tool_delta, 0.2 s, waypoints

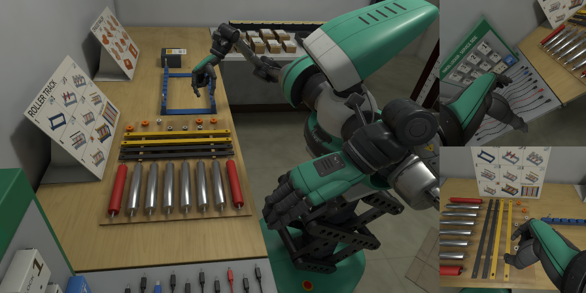R -33 515 964, 14 85 -51, -95 26 17, 21, tips 15 22 124, 15 72 126, 6 43 74, -10 40 66, -22 39 60. L 160 408 342, 0 100 0, 99 0 11, 96, tips 15 12 123, 21 -106 124, 4 -106 125, -13 -107 122, -28 -104 102. Base. Camera 710, 3 62 78, 100 -4 0

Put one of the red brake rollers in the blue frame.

R527494520508507498501t500500500i500500500m500500499r500500499l500500500 L500500500 B500500500
